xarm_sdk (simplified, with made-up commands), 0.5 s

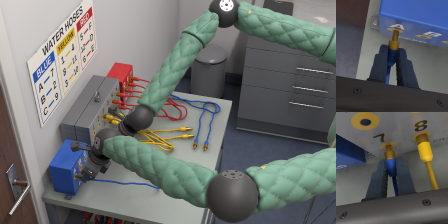R 974 126 57, 66 7 -75, -6 -99 -14, 15. L 981 303 83, 46 -3 -89, -6 -100 1, 14. Base. Camera 501 1300 1238, 15 -76 -63, -98 -20 1
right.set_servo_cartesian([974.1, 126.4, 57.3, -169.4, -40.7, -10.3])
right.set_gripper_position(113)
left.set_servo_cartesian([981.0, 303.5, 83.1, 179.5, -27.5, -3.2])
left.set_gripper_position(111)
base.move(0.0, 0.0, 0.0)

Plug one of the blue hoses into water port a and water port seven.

right.set_servo_cartesian([975.9, 126.7, 57.6, -169.2, -40.9, -10.2])
right.set_gripper_position(0)
left.set_servo_cartesian([971.9, 304.9, 83.2, 179.5, -28.3, -3.1])
left.set_gripper_position(0)
base.move(0.2, 0.0, 0.0)
